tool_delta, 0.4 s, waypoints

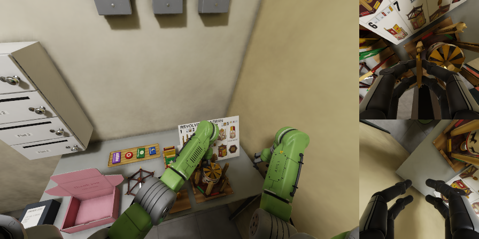R 417 621 335, 7 99 12, -86 0 50, 26, tips 18 -21 147, 18 21 147, -18 20 146, -18 -21 146. L 113 656 378, -1 100 1, 95 1 -32, 4, tips 19 9 146, 18 -10 146, -18 -9 146, -18 10 146. Base. Camera 845, 0 67 74, 100 0 0

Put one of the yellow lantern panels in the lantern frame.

R500501500t500500500i500500500m500500500r500500500 L499501526499500499496t500478488i500532481m500531482r500470482 B499501500
